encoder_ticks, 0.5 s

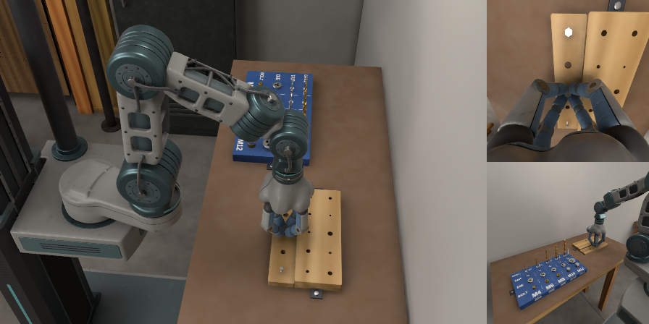R joints 16 -15 -3 129 0 54 43, 495 -48 39, 0 0 -100, 72 -70 0, 9, tips 0 -14 158, 15 0 158, 0 14 158, -15 0 158. Torso joints 545. Base. Camera 510 -789 980, -9 70 -71, 99 12 -2
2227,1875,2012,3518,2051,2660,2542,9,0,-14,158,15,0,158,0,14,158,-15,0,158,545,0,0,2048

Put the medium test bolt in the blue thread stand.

2225,1874,1995,3504,2051,2690,2539,0,0,-7,153,2,0,151,0,1,151,-2,0,151,545,0,0,2048
